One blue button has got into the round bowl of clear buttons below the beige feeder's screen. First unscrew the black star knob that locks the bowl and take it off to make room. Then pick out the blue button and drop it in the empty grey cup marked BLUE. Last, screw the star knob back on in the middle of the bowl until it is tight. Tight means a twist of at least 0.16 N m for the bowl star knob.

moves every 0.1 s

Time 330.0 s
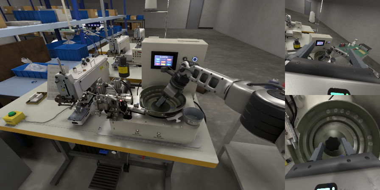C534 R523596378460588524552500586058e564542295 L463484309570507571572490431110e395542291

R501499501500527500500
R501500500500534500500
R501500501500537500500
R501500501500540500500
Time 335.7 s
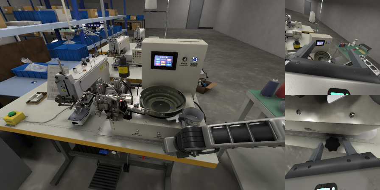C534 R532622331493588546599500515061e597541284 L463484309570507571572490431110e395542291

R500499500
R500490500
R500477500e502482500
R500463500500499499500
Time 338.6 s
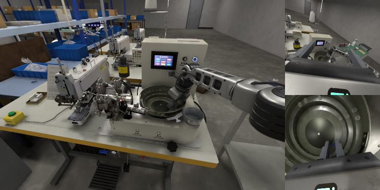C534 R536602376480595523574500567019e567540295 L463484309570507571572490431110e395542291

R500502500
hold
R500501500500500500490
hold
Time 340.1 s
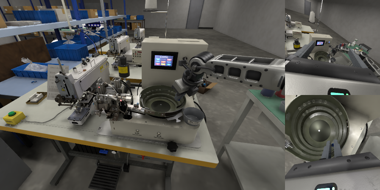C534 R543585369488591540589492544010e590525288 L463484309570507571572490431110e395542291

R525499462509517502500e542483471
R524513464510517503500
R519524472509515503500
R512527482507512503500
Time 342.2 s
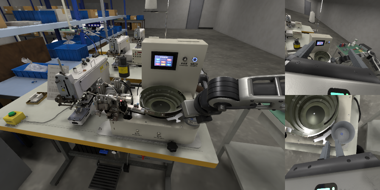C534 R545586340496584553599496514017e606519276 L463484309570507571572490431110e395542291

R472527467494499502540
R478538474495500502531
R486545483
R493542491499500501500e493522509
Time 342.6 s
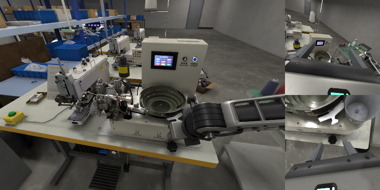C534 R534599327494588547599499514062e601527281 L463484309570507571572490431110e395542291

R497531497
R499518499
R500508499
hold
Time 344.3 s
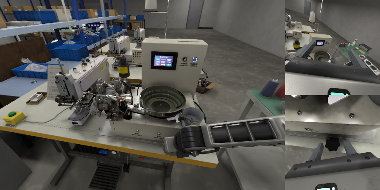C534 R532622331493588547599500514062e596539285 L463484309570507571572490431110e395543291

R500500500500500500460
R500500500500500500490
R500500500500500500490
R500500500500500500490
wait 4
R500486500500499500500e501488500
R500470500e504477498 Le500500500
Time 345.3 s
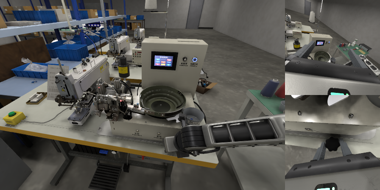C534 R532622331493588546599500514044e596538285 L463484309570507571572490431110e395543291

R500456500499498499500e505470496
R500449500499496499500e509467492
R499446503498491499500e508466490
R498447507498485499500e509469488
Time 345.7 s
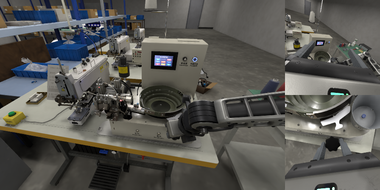C534 R532601331491589545598499520044e600524281 L463484309570507571572490431110e395542291

R496452518498482500500e503477492
R495460529498480500500
R492475540498479500500
R491490548499479500500
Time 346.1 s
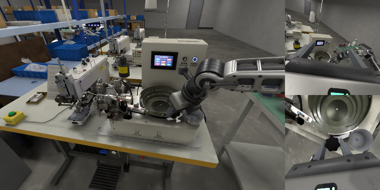C534 R530581344479590537587500549044e598518281 L463484309570507571572490431110e395542291

R490500553500480500500
R491505553501480500500
R492510546502482501500
R493514540502484501500
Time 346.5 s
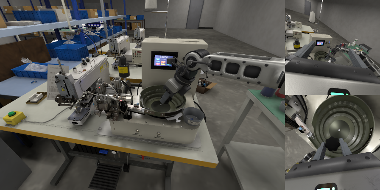C534 R526583365468590529569501572044e585527290 L463484309570507571572490431110e395542291

R494518534502485501500
R495525526502486501500
R497529518503488501500
R499524509502493500500
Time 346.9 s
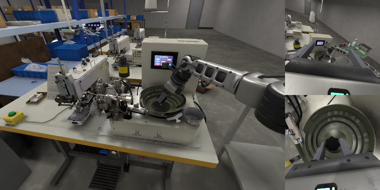C534 R523592377460588524553501585044e567538295 L463484309570507571572490431110e395542291

R500517503501497500500
hold
R500503500
hold
hold
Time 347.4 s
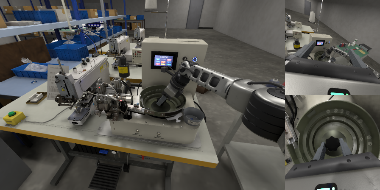C534 R523596378459588524551500586044e564541295 L463484309570507571572490431110e395542291

R501501501500515499500
R501501501500530499500
R501501501500537500500
R501501501500539500500
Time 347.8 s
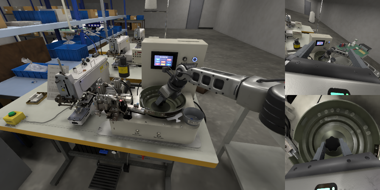C534 R523596378470588537578500563044e572537295 L463484309570507571572490431110e395542291

R501501501500540500500
R502501501500542500500
R502501500500544500500
R502502500500547500500
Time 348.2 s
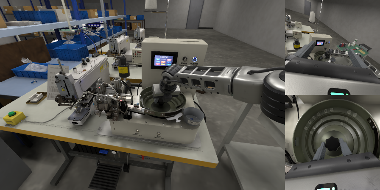C534 R524596379498588547600500505044e566530295 L463484309570507571572490431110e395542291

R502502500500550500500
R502501500500544500500
R502501500500530500500
R501501500500517501514
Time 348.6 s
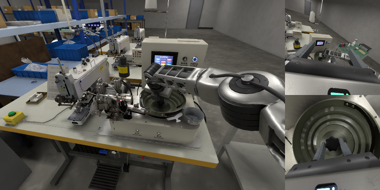C534 R524596378524588541587500450044e547534295 L463484309570507571572490431110e395542291

hold
R500501500500502500500
hold
R499500500500492500500
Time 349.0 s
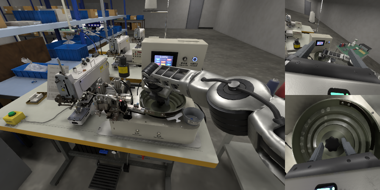C534 R525597378528588538581500441058e543536295 L463484309570507571572490431110e395542291

R499500501500478500500
R500500501500470500500e540483502
R499500500499463500500
R498500500499455500500
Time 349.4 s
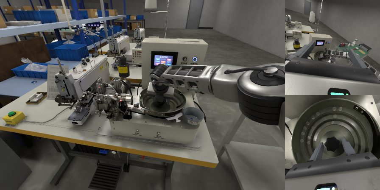C534 R524597379510588546598499480058e558530296 L463484309570507571572490431110e395542291

R498500500500453501500
R499500499500456501500
R499500499500459500500
R499500500500460500500
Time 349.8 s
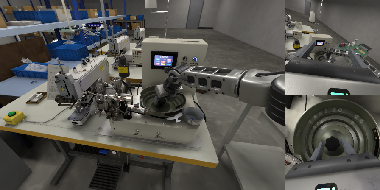C534 R524596378482588543593500538058e572534295 L463484309570507571572490431110e395542291

R499500499500460500500
R499500499500464500500
R499501499500473500500
R499501499500483500460
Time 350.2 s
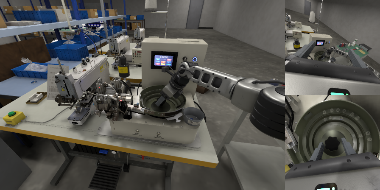C534 R523596378461588526557501582058e566540295 L463484309570507571572490431110e395542291

R500500499501492499460
R500500500501498499460
R500500500500500499490
R500499501500506499490
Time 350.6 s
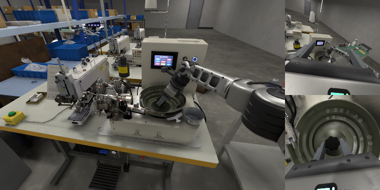C534 R523596378459588524551500586044e564541295 L463484309570507571572490431110e395542291

R500500501501520500490
R500500501501531500500
R501500502500536500500
R501500502500538500500
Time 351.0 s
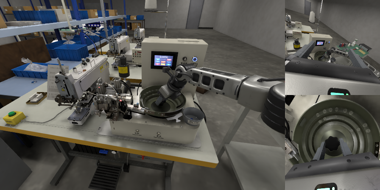C534 R523596378469588535576500565044e572536295 L463484309570507571572490431110e395542291

R501500501500541500500
R501500501500543500500
R502500501500545500500
R502500501500548500500e458495503
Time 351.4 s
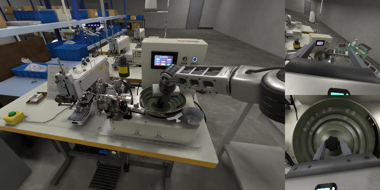C534 R524596378500588547600500500044e564530296 L463484309570507571572490431110e395542291

R502500501500549500500
R502500501500540500500
R502500501500527500514
R502499501500514500500
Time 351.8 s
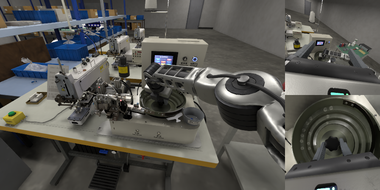C534 R524596378526589539583500445046e545534295 L463484309570507571572490431110e395542291

R501500501
hold
R499500500500499500500
R500500500500488500500
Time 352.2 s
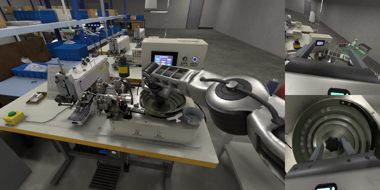C534 R525596378527588538581500442058e543535295 L463484309570507571572490431110e395542291

R500500500500475500500
R500500500500467500500
R498500500500460500500
R498500500500454500500
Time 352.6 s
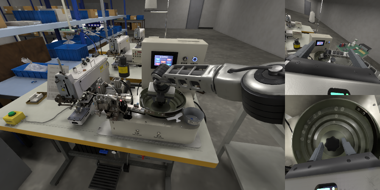C534 R524596378511588545597500477058e560529296 L463484309570507571572490431110e395542291

R499500500500454500500
R499500500500457500500
R498500499500459500500
R499500499500460500500
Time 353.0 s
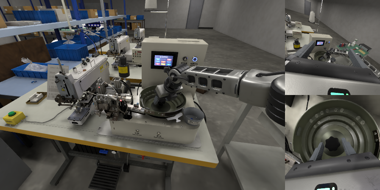C534 R523596378477588541587500549058e572534295 L463484309570507571572490431110e395542291

R500501499500461500500
R499501499500467500500
R499501499500475500460
R499500500500486500460
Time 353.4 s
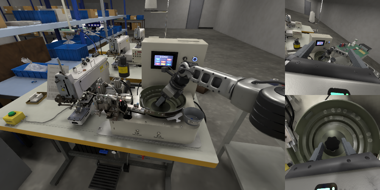C534 R523596378460588526555500584054e566540295 L463484309570507571572490431110e395542291

R500500500500495500460
R500500500500499500490
R500500500500500500490
R500500500500500499490
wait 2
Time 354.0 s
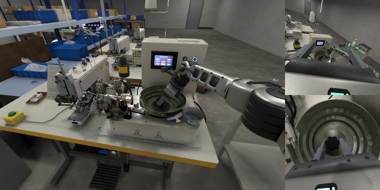C534 R523596378459588524551500586044e564541295 L463484309570507571572490431110e395542291

hold
hold
R500500501500514500500
R500500501501529500500
R501500501501535500500
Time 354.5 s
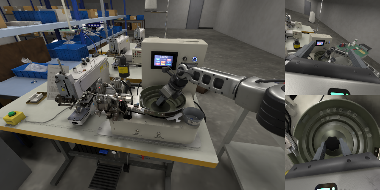C534 R523596378467588534573500569044e570539295 L463484309570507571572490431110e395542291

R501500502500537500500
R501500502500540500500
R501500501500542500500
R501500501500545500500e472484503
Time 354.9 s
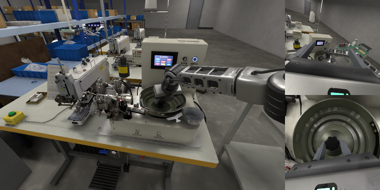C534 R524596378493588546599500516044e569531295 L463484309570507571572490431110e395542291

R502500501500547500500
R502500501500549500500
R502500501500544500500
R502500501500532500500
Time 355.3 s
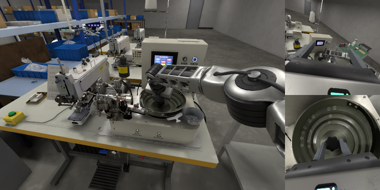C534 R524597378523588541587500451044e551531296 L463484309570507571572490431110e395542291

R502500501500519500514
R501500501500508500500
R501500500500502500500
hold
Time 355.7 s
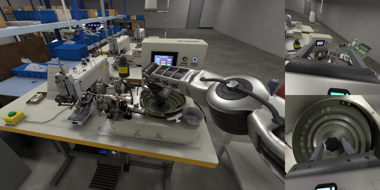C534 R525597378527588538581500442058e543535295 L463484309570507571572490431110e395542291

R500500501500494500500
R499501501500480500500
R500500500500470500500
R499500500500463500500
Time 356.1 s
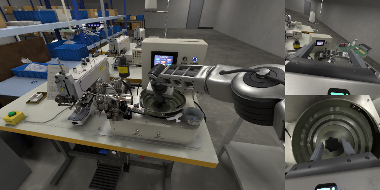C534 R524597379514588545596500471058e553530296 L463484309570507571572490431110e395542291

R498500500500456500500
R498500500499453500500
R499500500499456501500
R499501499500459501500
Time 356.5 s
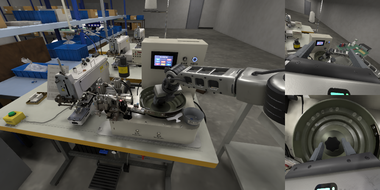C534 R524597378483588543593500536058e569532295 L463484309570507571572490431110e395542291

R499500499500460500500
R499500499500460500500
R499501499500463500500
R500501499501472500500
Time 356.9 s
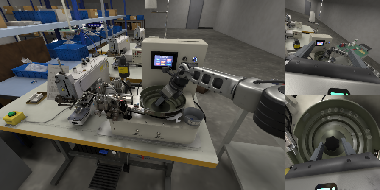C534 R523597378464588530564501577058e569539295 L463484309570507571572490431110e395542291

R499500499501482500460
R499500500500491499460
R499500500500497499460
R500500500500500500490
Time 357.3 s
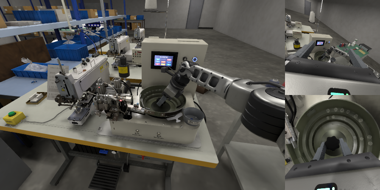C534 R523597378459588523550500586044e564541295 L463484309570507571572490431110e395542291

R500500501500506500490
R500500501500519499490
R500500502501530500500
R500500502501536500500
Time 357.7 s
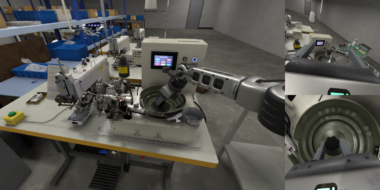C534 R523597378467588533570500571044e570538295 L463484309570507571572490431110e395542291

R500500502501538500500
R501500502501540500500e491477501
R501500502500543500500
R501500502500545500500
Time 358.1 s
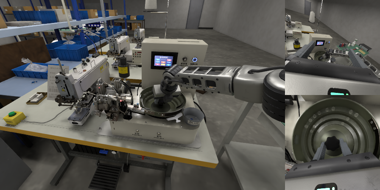C534 R524597378495589546600500510044e567530295 L463484309570507571572490431110e395542291

R502500502500547500500
R502500501500549500500
R502500501501541500500
R502500501501528500514
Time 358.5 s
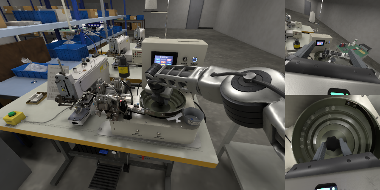C534 R524597378524589540586500449044e549532296 L463484309570507571572490431110e395542291

R502500501501515500500
hold
R500500500
hold
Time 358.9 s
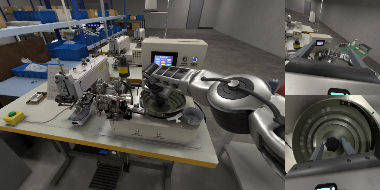C534 R525597378527588539581501442058e543535295 L463484309570507571572490431110e395542291

R500500501500490499500
R499500501500476499500
R500500500500468500500
R499500500499461501500
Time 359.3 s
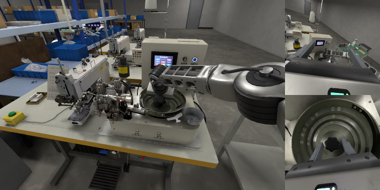C534 R524597378512588546597500475058e555530296 L463484309570507571572490431110e395543291

R498500500499455501500
R498500500500454500500
R498500499500456500500
R498500499500458500500
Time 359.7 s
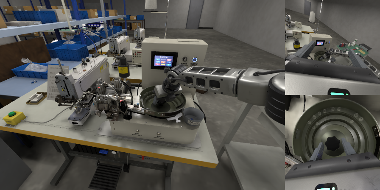C534 R523597378481588543591500541058e570532295 L463484309570507571572490431110e395543291

R500500500500460500500
R500501499500461500500
R499501499500466500500
R499501499500475500460
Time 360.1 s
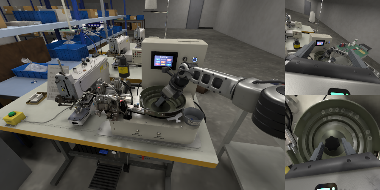C534 R523597378463588529562501578058e568539295 L463484309570507571572490431110e395542291

R499500499501485500460
R500500500501493499460
R500500500500498499490
R500500500500500500490
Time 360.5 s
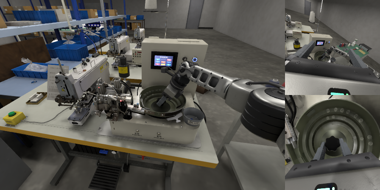C534 R523597378459588523550501586044e564541295 L463484309570507571572490431110e395542291

R500500500500500500490
hold
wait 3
R500500501500515499500
R500500501500530499500
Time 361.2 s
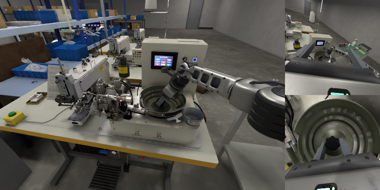C534 R523597378462589527558500582044e566540295 L463484309570507571572490431110e395542291

R500500502501535500500
R501500502501537500500
R501500502501539500500
R501500502501542500500e482478502
